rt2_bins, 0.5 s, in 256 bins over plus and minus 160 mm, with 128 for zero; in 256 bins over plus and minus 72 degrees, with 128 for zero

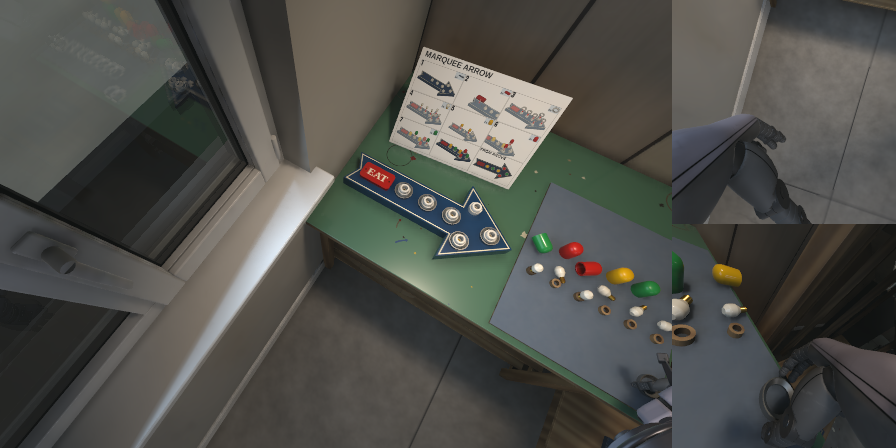R -87 -765 828, 0 0 -100, -31 -95 0, 63, tips 15 8 124, 24 86 125, 5 86 125, -11 40 66, -27 38 59. L -167 257 660, -79 -9 -61, -61 -3 79, 96, tips 15 12 123, 26 -105 124, 5 -106 125, -16 -106 122, -40 -102 103. Base. Camera 214 -15 1733, 35 -10 -93, -27 -96 0

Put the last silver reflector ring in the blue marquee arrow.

0 129 128 125 128 128 128 163 129 145 126 127 119 128 128 119 127 128 128 126 128 128 126 128 128 128 128 128 128 0 128 128 128 128 128 128 128 128 128 128 128 128 128 128 128 128 128 128
